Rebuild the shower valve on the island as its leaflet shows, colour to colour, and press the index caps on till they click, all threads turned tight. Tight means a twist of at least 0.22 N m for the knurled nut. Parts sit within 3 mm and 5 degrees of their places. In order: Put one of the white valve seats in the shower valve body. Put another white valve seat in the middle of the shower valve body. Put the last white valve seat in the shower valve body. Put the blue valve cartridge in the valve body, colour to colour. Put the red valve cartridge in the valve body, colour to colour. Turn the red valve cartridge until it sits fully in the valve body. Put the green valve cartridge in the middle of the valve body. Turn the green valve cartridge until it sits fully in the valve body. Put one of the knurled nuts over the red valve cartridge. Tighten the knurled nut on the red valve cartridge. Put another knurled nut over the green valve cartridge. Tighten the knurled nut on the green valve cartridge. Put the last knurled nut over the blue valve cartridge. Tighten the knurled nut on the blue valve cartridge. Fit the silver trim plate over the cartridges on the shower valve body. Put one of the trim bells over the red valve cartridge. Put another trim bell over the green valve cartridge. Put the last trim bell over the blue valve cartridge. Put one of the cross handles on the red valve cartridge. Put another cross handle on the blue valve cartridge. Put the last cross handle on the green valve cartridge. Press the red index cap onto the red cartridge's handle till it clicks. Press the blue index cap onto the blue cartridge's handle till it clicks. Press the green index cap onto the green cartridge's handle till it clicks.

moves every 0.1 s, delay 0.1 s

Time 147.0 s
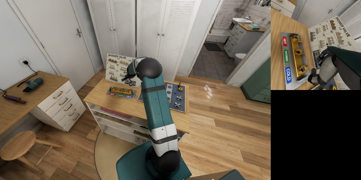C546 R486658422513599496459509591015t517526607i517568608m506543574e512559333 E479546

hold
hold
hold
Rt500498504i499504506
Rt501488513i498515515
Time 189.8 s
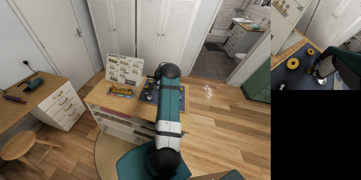C546 R545676438486599497529507596006t515532624i515562625m506543574e537573345 E479546

Rt500503500
Rt500503500i500495500
Rt500503500i500495500
Rt500503500i501495500
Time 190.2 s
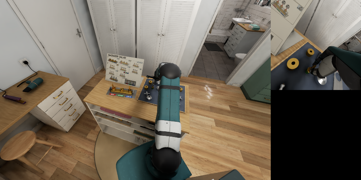C546 R545676438486599497529507596000t515535624i516557626m506543574e537573345 E479546

Rt500503501i501494500
Rt500501500i500497499
Rt501503499i501496498m500500498
Rm500500497
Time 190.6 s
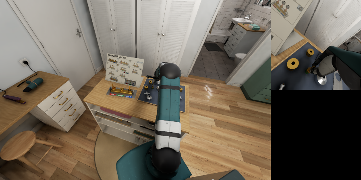C546 R545676438486599497529507596000t515535625i516554626m506544574e537573345 E479546

R494496503t501507498i501494499m500500497
R493484503m500500497
R483475505499498499500m500500497
R465473508499495499500
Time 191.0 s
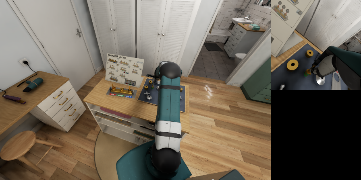C546 R543669439486599496527507596000t515536624i516554626m506544569e536570343 E479546

R449479510500493500500
R438488511500491500500
R434494509500490500500
R432497505500490500500
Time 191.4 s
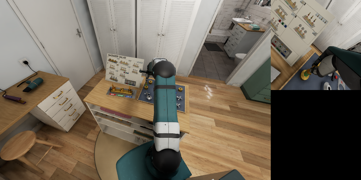C546 R520662442487599495514507599000t515536624i516554626m506544568e527568343 E479546

R432496499500490500500
R432496492500490500500
R433496488500490500500
R435496484500490500500
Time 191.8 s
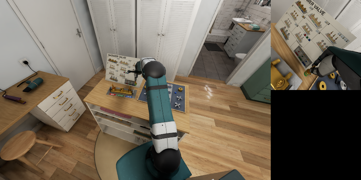C546 R493660438488599493499507600000t515536624i516554626m506544568e516568341 E479546

R437496482500490500500
R440496480500491500500
R448497482499492500500
R461498486499494500500
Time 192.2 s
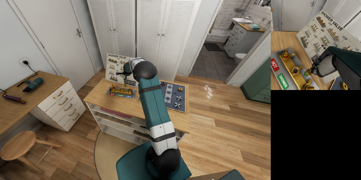C546 R469658429489599491485507599000t515536624i516554626m506544568e507566337 E479546

R476499492500496500500
R488500497
hold
hold
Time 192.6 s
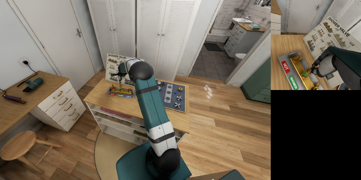C546 R463657426489599490481507598000t515536624i516554626m506544568e505565336 E479546

hold
hold
hold
hold
